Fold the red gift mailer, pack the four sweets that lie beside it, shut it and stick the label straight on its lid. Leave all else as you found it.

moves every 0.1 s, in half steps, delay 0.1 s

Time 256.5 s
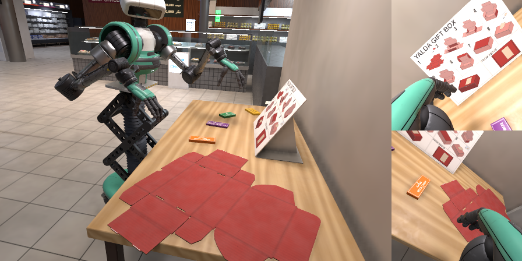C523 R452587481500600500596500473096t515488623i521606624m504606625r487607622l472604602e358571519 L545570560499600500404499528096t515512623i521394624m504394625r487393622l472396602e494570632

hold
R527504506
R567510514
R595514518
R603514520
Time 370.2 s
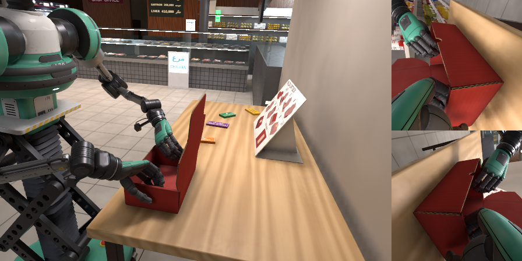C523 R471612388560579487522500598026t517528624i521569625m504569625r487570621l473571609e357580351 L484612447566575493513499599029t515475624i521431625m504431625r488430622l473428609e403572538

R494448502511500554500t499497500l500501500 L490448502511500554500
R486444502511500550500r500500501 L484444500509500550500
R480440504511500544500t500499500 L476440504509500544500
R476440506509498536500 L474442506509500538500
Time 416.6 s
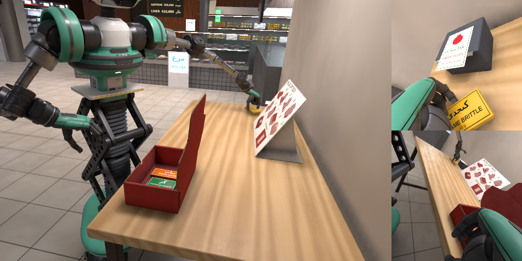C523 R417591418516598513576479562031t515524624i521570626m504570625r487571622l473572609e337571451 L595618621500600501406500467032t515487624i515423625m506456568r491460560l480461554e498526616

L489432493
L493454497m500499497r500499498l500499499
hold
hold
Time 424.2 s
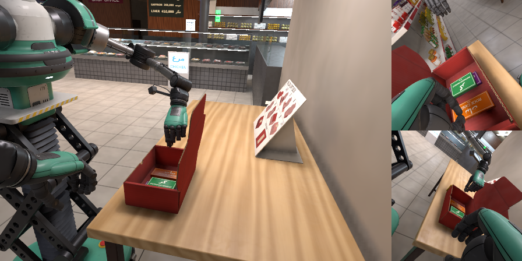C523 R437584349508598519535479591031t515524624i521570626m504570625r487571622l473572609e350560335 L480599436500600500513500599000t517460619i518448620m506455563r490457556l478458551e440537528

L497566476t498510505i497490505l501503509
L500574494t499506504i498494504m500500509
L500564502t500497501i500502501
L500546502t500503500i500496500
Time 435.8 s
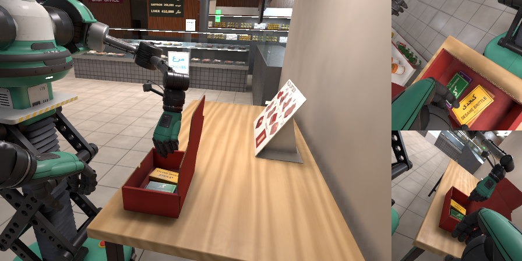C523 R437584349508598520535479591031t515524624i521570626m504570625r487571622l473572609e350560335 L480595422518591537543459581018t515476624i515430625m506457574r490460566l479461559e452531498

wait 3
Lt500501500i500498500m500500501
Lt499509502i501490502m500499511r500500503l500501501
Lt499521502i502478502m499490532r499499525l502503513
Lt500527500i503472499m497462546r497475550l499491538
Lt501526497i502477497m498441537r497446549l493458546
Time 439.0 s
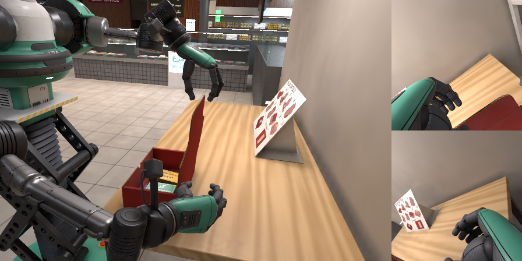C523 R505586364505525597599512492039t515519624i521574626m504574625r487574622l473577609e402560352 L504547406505600499402505518031t515476624i521430625m504428625r488431622l472429609e456516493

L490574504t500493499i500504500m500502500r500503500l500504500
L492562502t500497500i500504500m500504500r500505500e496520508
L494546500t500498501i500504500m500504500r500505500l500505500e496514506
L496534500t500500501i500503500m500504500r500505500l500505500
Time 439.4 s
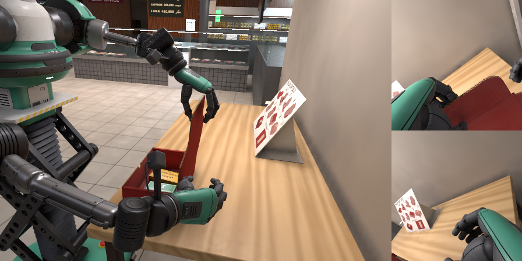C523 R505586368506525597599511491039t515519624i521574626m504574625r487574622l473577609e401561354 L502563406505600499402505518022t515470623i521434625m504431625r488434622l472432609e455522495

L496526502t500498500i500504500m500504500r500505500l500506500
L496524502t500496500i500504500m500504500r500506500l500506500
L498518500i500504500m500504500r500506500l500506500
Lt500497500i500504500m500504500r500506500l500506500
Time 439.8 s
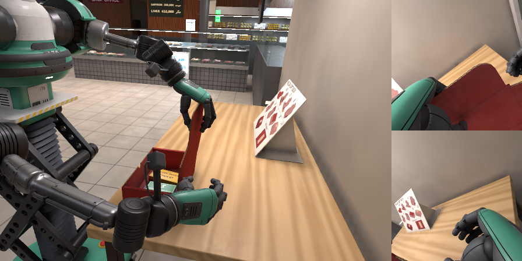C523 R505586368506525597599511491039t515519624i521574626m504574625r487574622l473577609e401561354 L501569406505600499402505518016t515469624i521439625m504437625r488441622l472439609e454525495

Lt500496500i500504500m500504500r500506500l501506500
L498502500t500496500i500504500m500504500
Lt500501500i500504500m500504500
Li500504500m500504500
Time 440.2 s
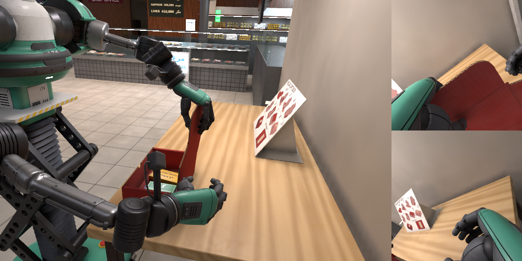C523 R505586368506525597599511491039t515519624i521574626m504574625r487574622l473577609e401561354 L501570406505600499402505518008t515466624i521444625m504442625r488448622l473446610e454526495

Li500505500m500505500
R484498500500498500500 Lm500505500
R460494503502494498500 Lt500495499i500502499m500501500
R448492512502490498500 Lt501485496i499506497m500502498
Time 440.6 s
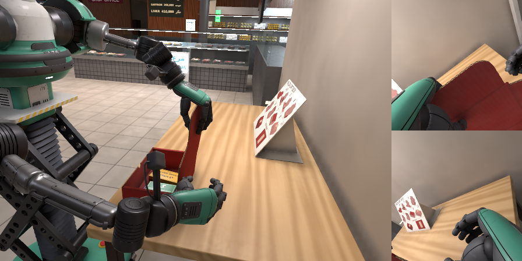C523 R504586368505525597599511492039t515519624i521574626m504574625r487574622l473577609e400562353 L501570406505600499402505518004t515467624i521449625m504447625r488449622l473447609e454526495

R451492521502486498500i500501500m500501500 Lt500499500i500499500m501500500r500501500l500501500
R461494533502484500500 Lt501491497i500504499m500503499r500504500l500504500
R469494543502484500500t500498501r500501500l500501500 Lt502481493i500508497m500504499r500503498l500502499
R481496547502486500500t501494501i500502500m500502501r500503500l500503500 Lt503472489i499511495m500506497r501504498l501503499
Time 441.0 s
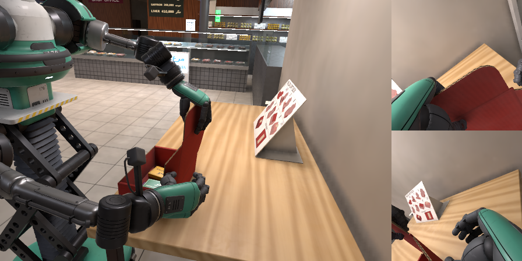C523 R494585372497524597599510501038t515522624i521574626m504574625r487574622l473577609e392566353 L501570406505600499402505518003t514468625i521451624m504449624r487450622l472447610e454526495

R491498548502490500500t501494501i500501500m500500501r500501500l500501500 Lr501504498
R500500552502494500500t502492501m500501500 Li499505498r501504498
R506500558t502495501i500498500m500498500r500498500l500499500 Lt507471489i499503498m500501499l502506498
R512500552t502500500m500498499r500497500l500497500 Li500501499
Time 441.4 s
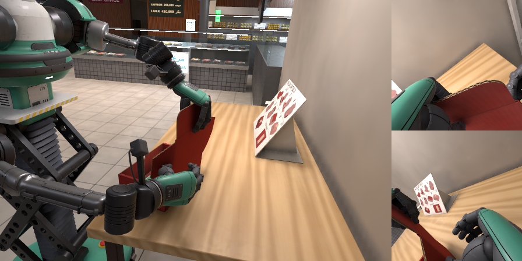C523 R491584381490523597599510508038t513523624i521576626m504575626r487576622l473578609e392568356 L501570407504600499402504519000t510470625i520458622m504453623r487449622l471444611e454526495

R513502542t503505499i500496499m500497499r500494500l500494500 Lt510470489m500500501
R511502530498504500500t503513497i500491498m500495499 Li500500501
R509500520498510500500t503519495i500488498m500493499r500495500l500495500
R506500514498514502500t503517495i500489498m500493499r500496500l500496500 Lt510470489i500501500
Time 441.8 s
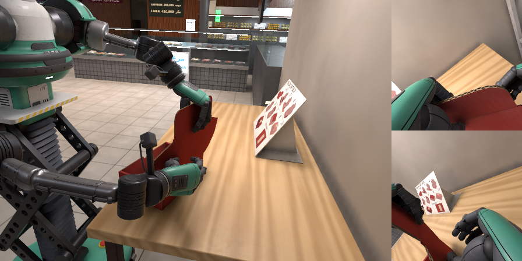C523 R494584389490523597599510508024t515532622i521570625m504572625r487571622l473573609e392569359 L501570407504600499402504520000t511470625i520457622m504452623r488449622l471443611e454525495

R506502508498516500500t502515494i500489497m500492498r500495500l500495500 Li500503499m500501499
R506500506500514500500t501507498i500493498m500494499r500495500l500495500 Li500503498
R506500506500510500500t501507498i500493498m500494499r500495500l500495500
R508500506t501504500i499494499r500496500l500496500
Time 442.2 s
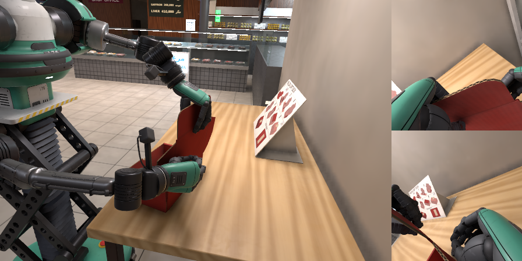C523 R495585391499524597599511499000t517550617i521559623m504562623r487565622l473567609e389571361 L501570406505600499402505519000t512468624i520457623m504452624r488449622l471444611e454525495

R510502506t501507497i499491498m500496500r500496500l500496500 Lt510472489m501502499
Rt501506498r500496500l500496500
Rt502511495i500488496m500496499l500496500 L502502498498496498500
Rt502512494i500487495m500496499r500497499l500497500
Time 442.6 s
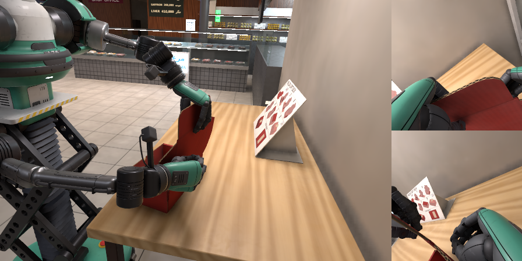C523 R497585392500524597599511497000t516551618i520558624m504557623r487559622l473562609e389571361 L501570406505600500402505519000t512468624i521456623m505452624r488449622l471445611e454525495

Rt502512494i499486495m500496499l500497500
Rt502512494i499486495m500496499r500498500
Ri499486495r500498500l500498500
Rt503513493i499485494m501496499r500498500l500498500 Lt510472489
Rr500498500
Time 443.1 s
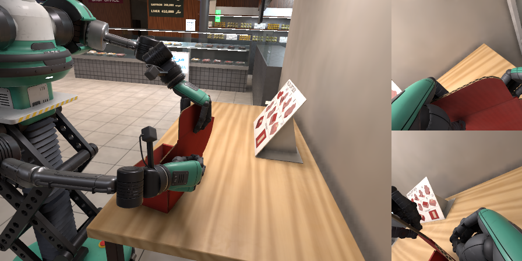C523 R497585392501524597599511497000t516553618i521558624m504554623r487555622l473557609e389571361 L501570406505600500402505519000t512468624i521456623m505452624r488449622l471445611e454525495

Rt503513493i499485494
Rr500499500
Ri499484494l500499500
hold
Ri499484494m500496499 Lt511472489
Rt503514493r500499500 Ll503507498
Rm500496498
Rt503515492i499483493m500496498r500499500l500499500 Lr500504498
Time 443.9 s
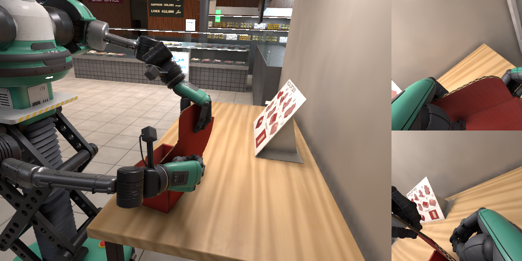C523 R497585392501524597599510497000t516552618i521558625m504553623r487553622l473555609e389571361 L501570406505600500402505519000t513468624i521456623m505452624r488449622l471445611e454525495

Rm500495498r500499500
hold
Rt503515492
hold
R500500500500498500500t502511494i499485494m500497498r500501500
R498500498500494500500t501499500i499491497m500501500r500503500l499503500
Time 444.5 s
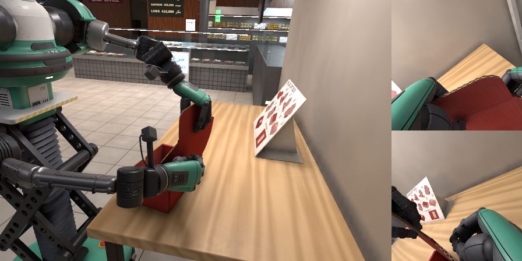C523 R497585392501524597599511497000t516553619i521558625m504553623r487552622l473554609e389571361 L501570406505600500402505519000t513468624i521456623m505452624r487449622l472445611e454525495

R496500498500492500500t500482505i500503500m500509502r500508500l499509500
R496498496502490500500i500501500m500504502r500505500l500505500 Lt511472489
R494498496502490500500t500477505i500505500m500508501r500508500l500507500
R494500498500492500500t500482503i500503500m500503500r500503500l500503500 Ll502507497
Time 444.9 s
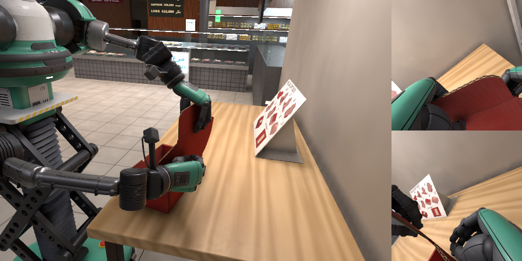C523 R496585392495524597599511503001t515542622i521559625m504559625r487558621l472561609e392570361 L501570406505600500402505519000t513468624i521456623m505452623r487449622l472445611e454525495

R490500496500492500500t500479502i500505500m500506500r500506500l500506500 Li499503499l501507498
R488500490t500480502m500503500r500503500l500503500 Li500502499l500506498
R486500484500498500500t500477501i500505500m500505500r500506500l500505500
R483500480500498500500t500479502i500502500m500502500r500502500l500501500 Ll499507498
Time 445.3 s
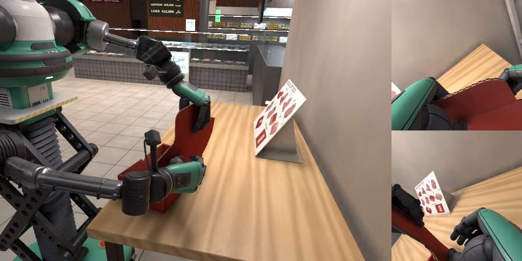C523 R495584390490523597599510508015t515534623i521564625m504564625r487564621l473566609e394568360 L500570406505600500402505520000t514470625i520457622m505453623r487449622l473445611e454525495

R481500471t500474501i500505500m500506500r500506500l500506500 Li499500500m500501499r501503499l498507498
R481500459t501468500i500510500m500510500r500510500l500511500 Lt509469488i500499501
R480500447t501466499i500510500m500510500r500510500
R482500439t501470498l500506500 Li500505498m500499501l497507498
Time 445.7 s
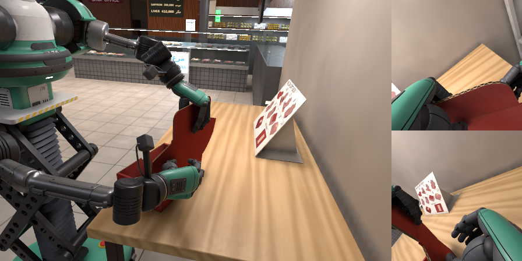C523 R492584384489523597599510509033t515523623i521571625m504571625r487572622l472573609e392568357 L500570406504600500402504520002t515472625i520456622m505453623r487449622l474445611e454525495

R478500423t502480498 Lt504468489i499506497m500501500r501504498l499507498
R467500403t503489499 Lm500502499
R472500421t503495500 Lt504470489
R487498462t499509502 Lt504473489i500507496m500503498
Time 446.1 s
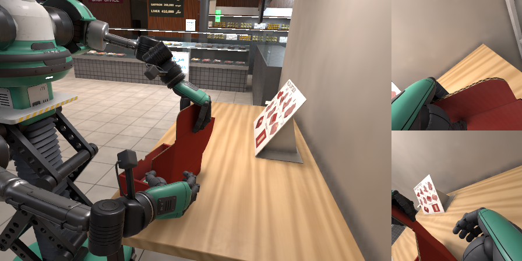C523 R487584367489523597599510509065t517497622i521577625m504577625r487578622l472579609e391565350 L501570406505600499402505520000t514468625i520456623m505452623r488449622l473446611e454525495

Rt498517502 Lt503475490i500510495l502505498
Rt498518501 Li499511494
Rt499512500 Lm500504498l502504499
hold
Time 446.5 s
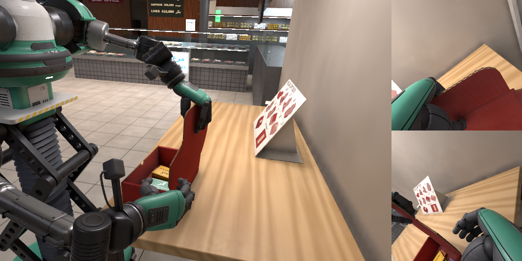C523 R486584362489523597599510509052t516510624i521577625m504577625r487578622l472579609e391564348 L501570406505600499402505518000t515467624i520455623m505452623r488450621l473448610e454526495

R510502496500508500500t500501500i500497500m500497500r500497500l500497500 Lt503471487i498512493m500505497
R540506483498528498500t500500501i500500501m501500500 L500508500t504469487i498513493
R561508478496542496500t500509500i500496500m500498500 L500512500t504469486l502504498
R556506496496538498500t500503500i500498500e490514514 L498516500
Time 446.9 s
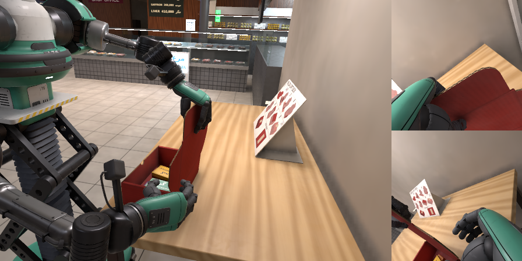C523 R489585361497524597600510500045t515515624i521576625m504576625r487576622l473577609e391565349 L501570406506600499402506518000t515467624i521455623m504452623r488450621l473448610e454526495

R543504521498526498500t500507499i500495499m500497500e488516516 L498518500i498514492
R527504541t500499500i500501500m500499500 Ll502503499
R519502545i500501500 L500518500
R511502528
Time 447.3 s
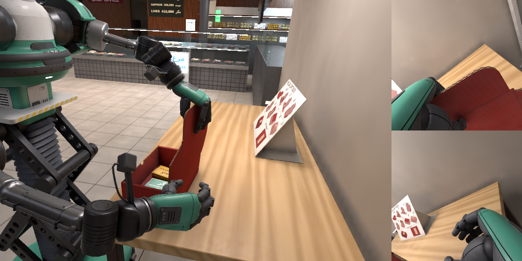C523 R499585364516525595598508481036t515522624i521572625m504574625r487575622l473577609e389567353 L501570406506600499402506518000t514466624i521455623m504452623r488450621l473448610e454526495

R504500508
hold
hold
hold
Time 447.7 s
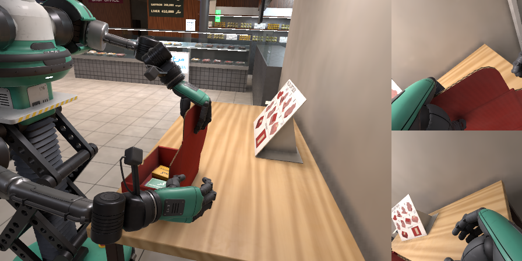C523 R500585368517525595598508481039t515520624i521574625m504574625r487575622l473577609e389568354 L501570406506600499402506518000t514466624i521455623m504452623r488450621l473448610e454526495

hold
R504502498
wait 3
R480498503500498500500
R458498507500494500500
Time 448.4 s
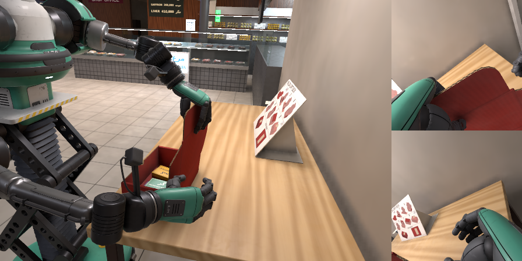C523 R500586367517525595598508481039t515520624i521574625m504574625r487575622l473577609e390568354 L501570406506600499402506518000t514466624i521455623m504452623r488450621l473448610e454526495

R452496515502488500500 Lt504470487i498515491m501506497l502503498
R459496527502484500500
R469498537502484500500t500497500
R477498545502484500500t500492501i500502500m500502500r500502500l500502500 Lr500502499l502501499
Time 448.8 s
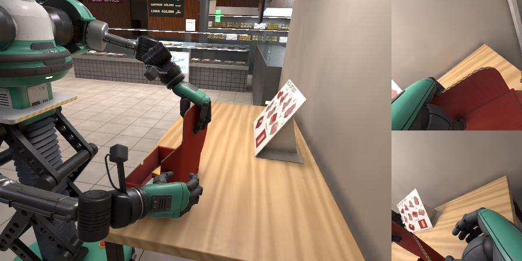C523 R491585371510525596599508488035t515524624i521574625m504574625r487575622l473577609e383571354 L501570406506600499402506518000t514466624i521455623m504452623r488450621l473448609e454526495

R489498548502486500500t500490501i500503500m500503500l500503500
R497500546500490500500t500488501r500502500
R503500530t501491501 Ll501500500
Rt501494500
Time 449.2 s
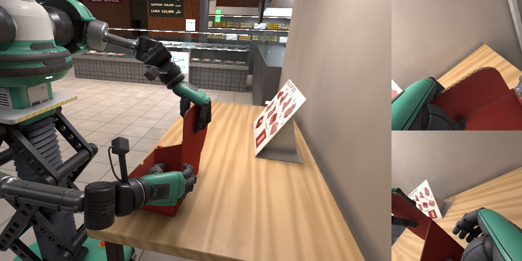C523 R488584380501524597600507497044t514517624i521577625m504577625r487577622l473579609e382572356 L501570406506600499402506518000t514466624i521455623m504452623r488450621l474448609e454526495

hold
Rt502499500
Rt502501500
R504502510t501505500i500499500m500499500r500499500l500499500
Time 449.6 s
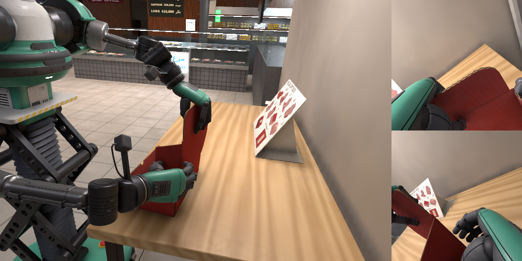C523 R488584382500524597600507498050t514512624i521577625m504577625r487577622l473579609e382572356 L501570406506600499402506518000t514466624i521455623m504452623r487450621l474447609e454526495

R513502530t501507500i500497500
R517502542t501515498i500493499m500497499r500496500l500496500 Li498516491l499500499
R519500537t502526495i500488498m500493498l500496500
R517500526500502500500t502521496i500491498m500494499r500495500l500494500
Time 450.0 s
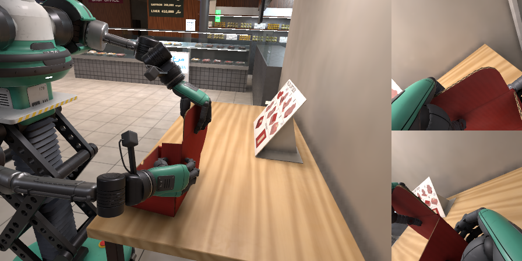C523 R490584388500524597600508498039t515519624i521572625m504575625r487575622l473577609e383572358 L501570406506600499402506518000t514466624i521455623m504452623r487450621l474447609e454526495

R515502518500506500500t501510498i500494499m500495500r500495500l500495500
R512502512500512500500t500503500i500494499m500496500r500493500l500493500
R508502508500516502500t500503500i500493499m500496500r500494500l500494500 Li498517490l501499500
R508502506498516502500t501506500m500496500r500495500l500495500
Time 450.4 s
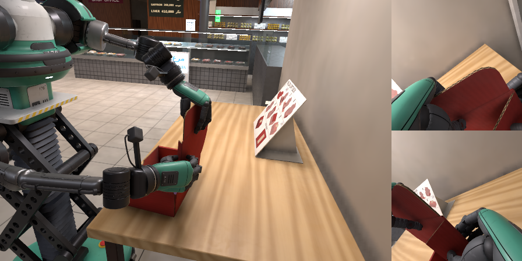C523 R492584391506524597599507492019t515531622i521563623m504568624r487567622l473569609e383573360 L501570406506600499402506518000t514466624i521455623m504452623r487450621l473446609e454526495

R508502506498510500500t501509498i500495500m500496500r500496500l500496500 Ll499500500
R510502506500504500500t501510498i499495500m500496500r500496500l500496500
R512502504500502500500t501510497i499494499m500495499r500496500l500496500
R512502504t501509497i500493498m500495499r500496500l500496500
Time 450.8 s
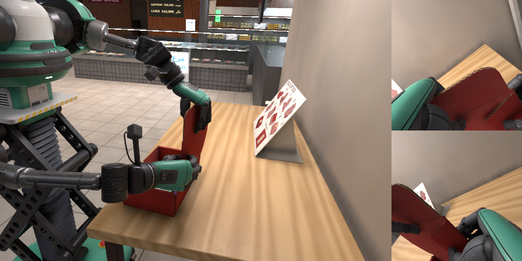C523 R494585392511525596599508486008t515537621i521558623m504562624r487562622l473564609e381575362 L501570406506600499402506518000t514466624i520455623m504452623r487450621l472446609e454526495

R508502502t501512496i500493498m500495499r500497500l500497500
R506502502500498500500t501514495r500497500l500498500
R502500500500496500500t502516495i500493498m500497500l500498500
R500500500500492500500t502517494r500498500l500498500
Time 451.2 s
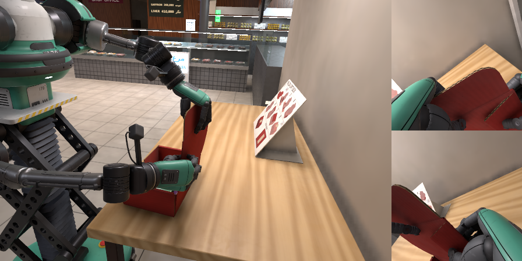C523 R494584392511525596599508487005t515536622i521556623m504557623r487558622l473560609e382574362 L501570406506600499402506518000t514466624i520455623m504452623r487450621l472446609e454526495

R500502500502490500500t501513496i500494498r500498500l500498500
R500500500502490500500t500506498i499496499m500499500r500499500l500499500
R498500500500490500500t500501500i500499500r500501500l500501500
R496500498500490500500t500499500m500500499
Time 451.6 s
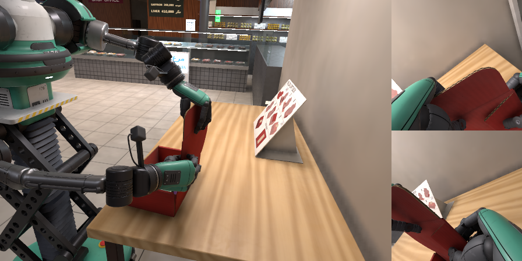C523 R494584392505524597599507493005t515537622i521558624m504558624r487557622l473558609e384573361 L501570406506600499402506518000t514466624i520455623m504452623r487450621l472446609e454526495

R492502492502492500500t500499500i500499499m500500499r500501500l500502500
R488500488500494500500t500501499i500497499m500498499r500499500l500501500
R483500482t500501499i500497498m500498499r500499499l500501500 L500518502
R481502473t500498499i500498498m500500498r500503499l500505500
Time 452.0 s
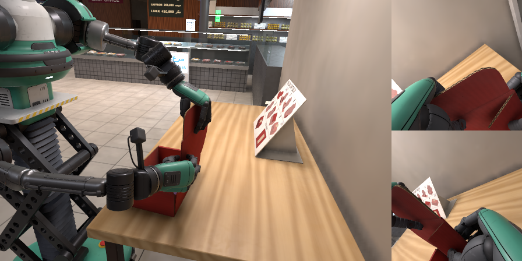C523 R492584391500524597600507498013t515535623i521563625m503562625r487560623l473560609e385573360 L501570406506600499402506518000t514466624i520455623m504452623r487450621l472446609e454526495

R479502459t500488501i499506499m501508499r500515499l500511500 Li498518489r500501500
R476502449t500480501i499513499m501511499r500520499l500517500
R478502439t500482501i499513499m501514499r501514499l500514500
R476502429t500492501i500509500m500509501r501504499 Lr500503499l501501500
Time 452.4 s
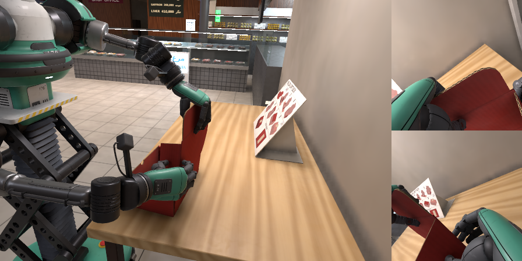C523 R488584382500524597600507498038t515520623i521573624m504572624r487578622l473574610e382572357 L501570406506600499402506518000t514466624i521455623m504452623r487449622l472446609e454526495

R465500409t500500501i500502501m500503501
R463500411i500498501r500498500
R478500449
R496502486
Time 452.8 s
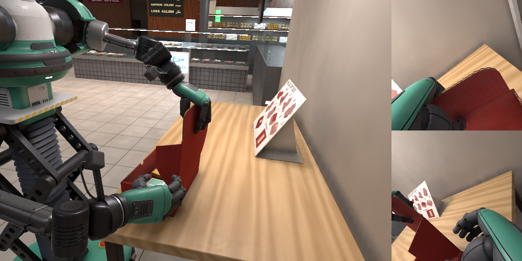C523 R481584365501524597600507498046t515516624i521578625m504578625r488578621l473579609e379570350 L501570406506600499402506518000t514466624i521455623m504452623r487450622l472446609e454526495

R502502500 L500518502
hold
hold
R522452505484504502500t500502500i500499500m500499500r500499500 L500510502t504475490i498516490l500501500
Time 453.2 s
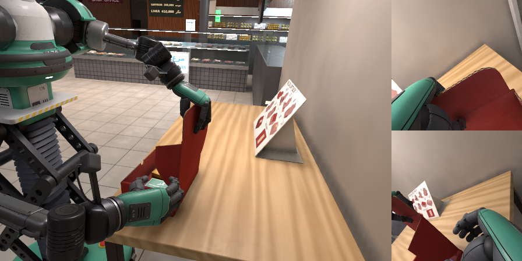C523 R480584364500524597600507498045t515517624i521577625m504578625r487578621l473579609e379570350 L501570406506600499402506518000t514466624i521455623m504452623r487450622l472446609e454526495

R542402515466506503500t500504500i500496500m500496500r500496500l500496500 L498502502t501489497i499507497m500502499r500501500
R549378525452508503500t500504500 L498500502t500501500i500499500m500499500r500499500l500499500
R545382533446510506500i500499500m500500501 L500496502
R537390543442510504500t501512498i500495499m500498500 L498474502498508496500i500499500m500499500r500499500l500498500
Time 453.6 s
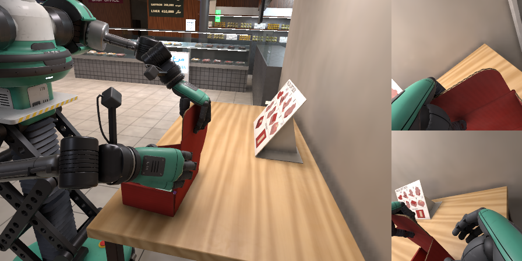C523 R488566367504549587599509491038t515520625i521573625m504574625r488574621l473576609e381565344 L501570406505600499402505518001t514469624i520454623m504451623r487449622l472446609e454526495

R530404553438510504500t500503499i500499500m500499500 L496444502498518492500t500500499i500499500m500498500r500498500l500498500
R522424565438510504500t500508498i500495499m500496499 L498420500498518494500t500503500i500497500m500496500r500496500l500496500e507462518
R518440575438510502500t499494501i500502501m500499500 L502410502498510496500i501492501m500494501r500495500l500494500
R519458589438510502500 L508406508498504500500t501506500i501485501m500488501r500488500l500491500
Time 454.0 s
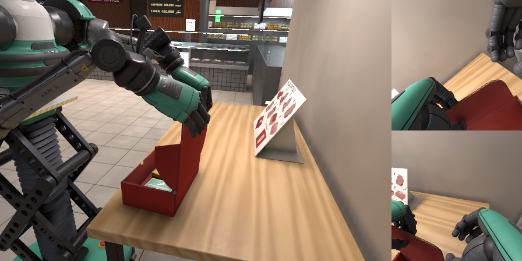C523 R494549378507582557598505480028t515528623i521570625m504572625r487574621l473575609e393553337 L501557406509600497404510527005t514470624i521451623m504448623r487446622l472443609e455522498

R523470603438510502500t500494501 L515414522494502504500t501510500i500484501m500484501r501484500l500488500
R529476617440510500500 L528440561484502510500t501511500i500482501m500487501r501489499l500489501
R534486621444508500500t500503500i500496500m500498500r500498500l500498500 L539472603472502515500t500506500m500489501r501490500l500489500e479510607
R529506603456506499500t500505500i500495500m500495500r500496500l500496500 L548498627465502519500t500501500m500493501r500494500e464524625
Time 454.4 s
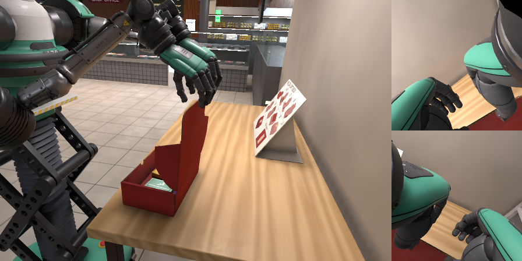C523 R500543398510598516596495473036t515521624i521573626m504572625r488574621l473575609e414542347 L505542414505599489404507528035t515481624i521430625m504432625r488431621l472429610e455516504

R518530573472504501500t500502500i500498500m500498500r500495500l500496500 L550516627461504521500e453530615
R505554536486502500500t501507499i500495499m500498500l500497500 L547536617457504523500
R496570508t500501500i500497500m500498500r500499500 L547556605455504525500
R494572496t500506500i500495500m500495500r500496500l500495500 L545576595451502525500
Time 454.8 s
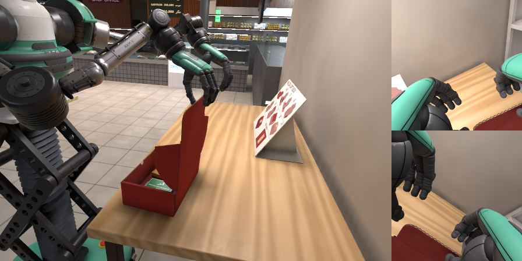C523 R503551411509600496595490471025t515527624i521567625m504569625r488569621l473571609e424538360 L514547439488591460405501530039t515480624i521426625m504426625r487426622l472424609e446522528

R496566498t499502500i500496500m500495500 L543592585449502526500
R496552502t500503500i500495500m500495500r500496500l500495500 L538608569445502526500
R496540502t500503500i500495500m500495500r500496500l500494500 L534616551443502526500
R498528500i500495500m500495500r500496500 L525610527447502524500
